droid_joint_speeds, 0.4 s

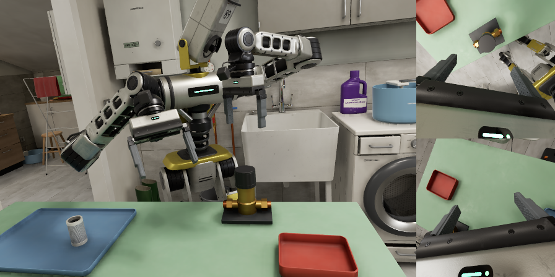R joints 51 46 -29 120 -127 101 42, 494 -241 232, 58 7 -81, 4 -100 -6, 110. L joints 109 14 -86 90 -73 97 4, 411 -1 279, 3 -1 -100, -96 -29 -2, 110. Torso joints 431. Base. Camera 1081 -359 443, -91 34 -26, 37 92 -9

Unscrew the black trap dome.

[0.19, 0.08, -0.32, -0.09, -0.04, 0.02, 0.23, 0.00, -0.31, -0.07, -0.23, 0.05, -0.25, -0.27, 0.01, 0.00, -0.003, 0.000, 0.000, 0.000]
